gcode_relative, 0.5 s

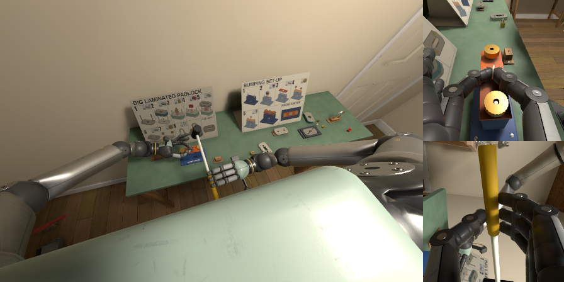R 267 -68 1064, -7 100 6, -21 -7 97, 12, tips 0 -17 145, 23 13 146, 0 13 146, -23 12 146. L 484 -4 953, -11 -95 -31, -99 13 -4, 0, tips 0 7 144, 23 -80 145, 0 -6 146, -23 -78 145. Base. Head -16 58. Camera 117 -21 1601, 50 -15 -85, -28 -96 0

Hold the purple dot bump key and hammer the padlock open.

T1 G91 G1 X6.1 Y19.7 Z-31.5 A-0.4 B5.7 C1.0 S0.0
T1 M100 (index) 0.0 -0.9 -0.1
T1 M100 (ring) 0.0 -0.2 0.9
T2 G91 G1 X0.3 Y0.4 Z-0.2 A0.0 B0.0 C0.0 S0.3
